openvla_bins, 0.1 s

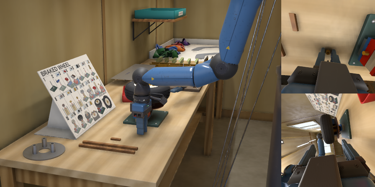R 164 -60 1759, -61 22 -76, 1 96 28, 88. L 6 150 1439, 1 96 27, 39 -26 89, 23. Camera 556, -1 -96 -28

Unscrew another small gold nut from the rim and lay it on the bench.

128 128 128 128 128 128 239 128 124 127 128 132 129 62
